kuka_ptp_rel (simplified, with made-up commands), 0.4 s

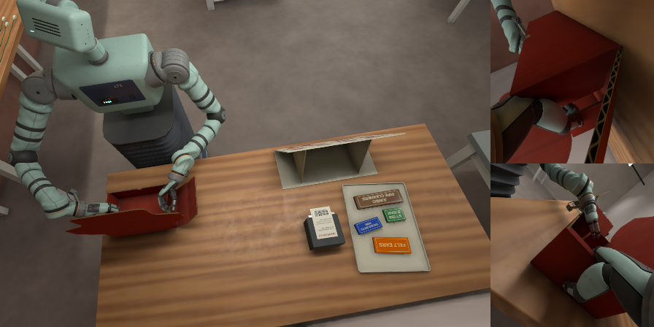R joints 38 45 -36 97 109 -73 -33, 454 -126 25, 2 17 -99, 7 98 17, 3, tips 12 33 102, 18 48 104, 4 50 104. L joints 9 24 -25 117 22 -35 -50, 496 117 59, 91 12 -40, -18 98 -13, 0, tips 13 -33 104, 18 -41 105, 4 -44 105. Torso joints 227. Base. Camera 821 407 1053, -43 3 -90, 16 99 -4

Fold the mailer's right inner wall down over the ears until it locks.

R: PTP_REL {A1 -0.14, A2 -0.13, A3 -0.02, A4 -0.13, A5 -0.14, A6 0.10, A7 -0.21}
R: GRIP(0.0)
R: SET_thumb({thumb_x -4.9, thumb_y -19.8, thumb_z 8.8})
R: SET_index({index_x 2.2, index_y 13.1, index_z 5.6})
R: SET_middle({middle_x 0.0, middle_y 6.6, middle_z 2.7})
